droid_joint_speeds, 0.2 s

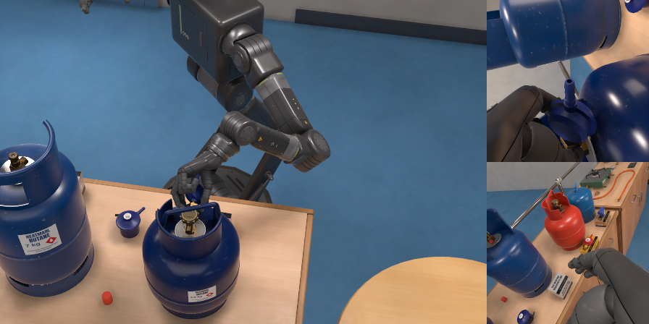R joints 115 31 -50 122 86 -104 141, 330 -25 504, 27 75 -60, 87 -46 -18, 96, tips 15 -12 123, 21 106 124, 4 106 125, -13 107 122, -28 104 102. L joints 4 65 33 114 58 -73 -55, 436 549 297, 53 65 -54, -76 65 5, 26, tips 15 -25 125, 24 -65 126, 7 -67 127, -10 -40 66, -21 -39 59. Torso joints 385. Camera 948 1391 1621, -40 -51 -76, -80 59 3

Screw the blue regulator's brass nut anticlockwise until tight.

[0.00, 0.00, 0.00, 0.00, 0.00, 0.00, 0.00, 0.00, 0.000, 0.000, 0.000, 0.000, 0.000, 0.000, 0.000, 0.000, 0.000, 0.000, 0.000, 0.000, 0.000, 0.000, 0.000, -0.04, -0.56, 0.39, 0.05, 0.06, 0.27, -0.07, 0.90, 0.013, -0.118, -0.043, -0.008, 0.059, -0.018, -0.004, 0.054, -0.020, 0.000, 0.000, -0.015, -0.002, -0.001, -0.013, 0.000]
